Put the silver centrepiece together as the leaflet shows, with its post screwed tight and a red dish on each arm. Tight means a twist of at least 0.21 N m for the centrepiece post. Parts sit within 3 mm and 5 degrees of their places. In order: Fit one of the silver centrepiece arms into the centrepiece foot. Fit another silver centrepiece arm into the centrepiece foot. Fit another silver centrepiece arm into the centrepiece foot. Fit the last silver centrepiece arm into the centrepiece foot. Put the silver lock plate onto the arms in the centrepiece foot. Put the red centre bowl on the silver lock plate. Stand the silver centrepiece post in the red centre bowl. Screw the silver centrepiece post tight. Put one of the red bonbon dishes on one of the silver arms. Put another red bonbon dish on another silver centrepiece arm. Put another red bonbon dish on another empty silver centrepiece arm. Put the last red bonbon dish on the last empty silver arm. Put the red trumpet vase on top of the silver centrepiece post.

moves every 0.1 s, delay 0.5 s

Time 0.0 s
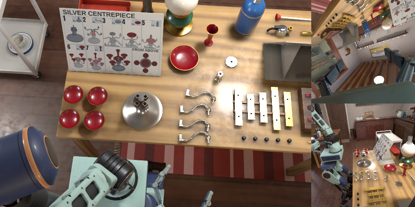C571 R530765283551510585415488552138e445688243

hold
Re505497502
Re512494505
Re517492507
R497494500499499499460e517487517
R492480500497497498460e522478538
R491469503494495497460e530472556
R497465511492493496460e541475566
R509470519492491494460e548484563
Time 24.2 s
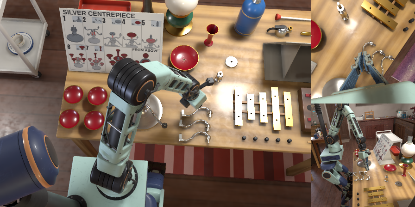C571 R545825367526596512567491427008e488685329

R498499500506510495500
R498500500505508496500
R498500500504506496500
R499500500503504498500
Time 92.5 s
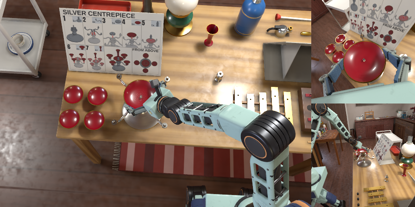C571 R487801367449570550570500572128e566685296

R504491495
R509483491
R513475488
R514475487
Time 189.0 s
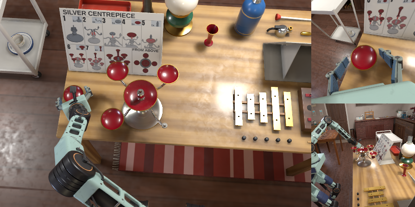C571 R413835379469571563590500544110e449719279

hold
hold
hold
hold
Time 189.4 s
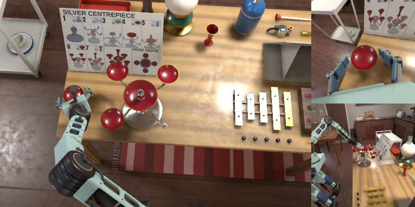C571 R413835379469571563590500544106e448720279

hold
R501487495
R502472490
R503459486
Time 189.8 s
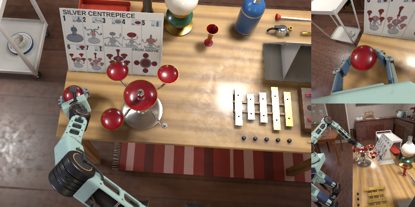C571 R413835380469571563590500544085e448720279

R504455484
R504451483500500500500
R505449482
R505450482
R504449483
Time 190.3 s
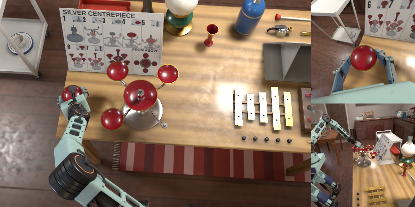C571 R414828377469571563590500544085e450714277

R505447487
R504446491
R504447498
R503447506
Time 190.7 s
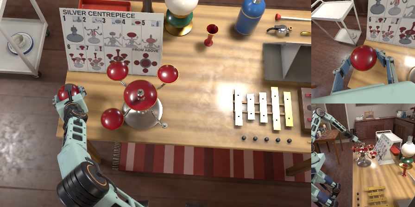C571 R416807369469571563590500545085e461698268

R502450517
R501456527
R501465538
R504472543499500500500
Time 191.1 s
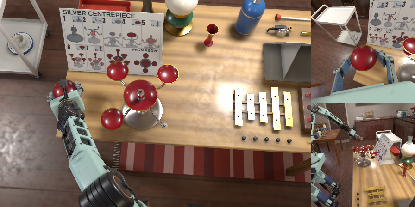C571 R418784364469571563589500545085e476685260

R517480539495497499500e516509533
R531484528491494499500
R544490511487492500500
R547496495485490499500
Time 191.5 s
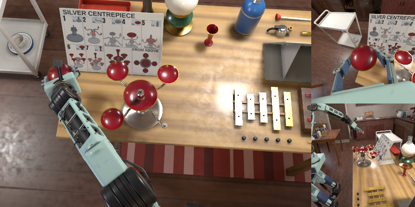C571 R418764372469571563589500545085e488681262

R547501485485489499500
R547504481485489500500
R547505477486488500500
R548506474486487501500
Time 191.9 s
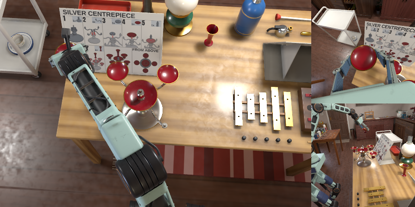C571 R427755387467578554587503549085e494684275

R547508473488488502500
R547509472490488503500
R545509472493488504500
R546510471496488505500
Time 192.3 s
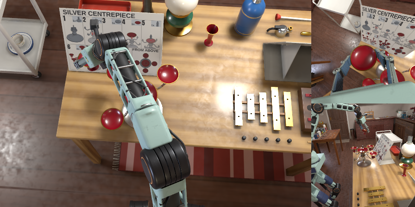C571 R448756381461587530578514561085e507684280

R546510471499489505500
R545511471502489506500
R544512472505489506500
R544514472508489506500
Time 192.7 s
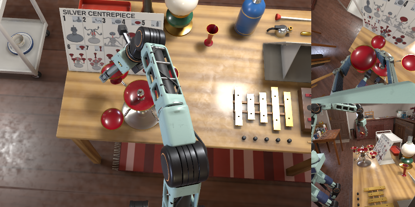C571 R468758370454588510565526572085e518684279

R542516472510490506500
R540520472512490506500
R534525474514491506500
R526531477514492505500
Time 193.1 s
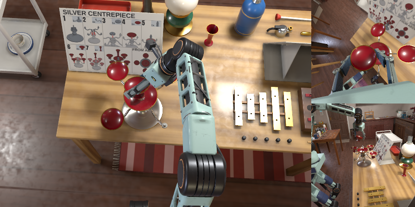C571 R488762359445583503549530582085e526681273

R511534484513494504500
R499536491512495503500
R494532494510496502500
R495527495508497501500
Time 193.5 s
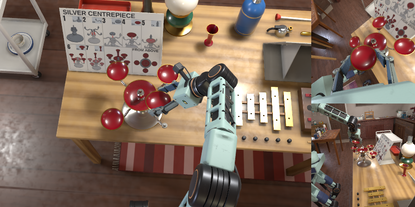C571 R506770347436577508534519592085e532679265

R498515497
R499505499501499500500
hold
hold
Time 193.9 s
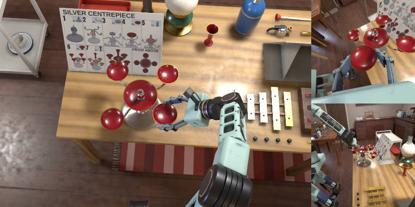C571 R510785341430570516526503597085e538680264

R505503499501500499500
R509507497502500499500
R509510497
R506511499501501500500
